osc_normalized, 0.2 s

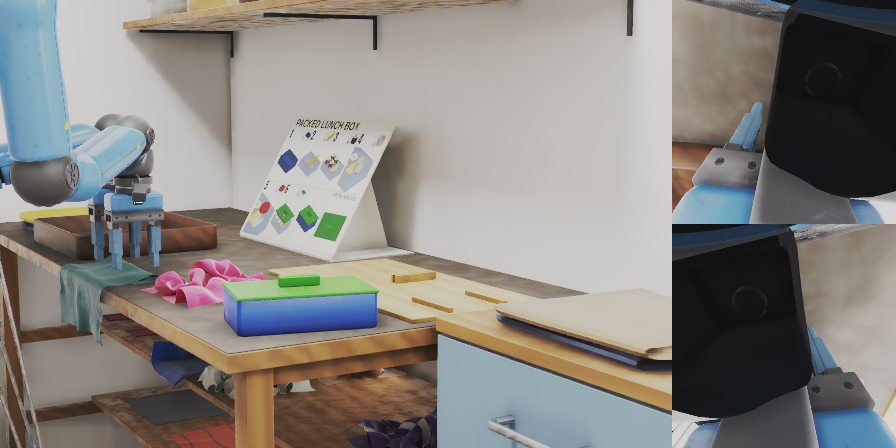R 349 34 28, 0 0 -100, 100 -10 0, 58. L 362 148 28, 0 1 -100, -100 10 0, 59. Base. Camera -421 -1776 344, 55 83 -13, 83 -55 -1

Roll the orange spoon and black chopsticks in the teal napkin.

[-0.005, 0.000, -0.040, 0.000, 0.000, 0.000, -0.23, -0.005, 0.000, -0.046, 0.000, 0.000, 0.000, -0.25, 0.000, 0.000, 0.000]
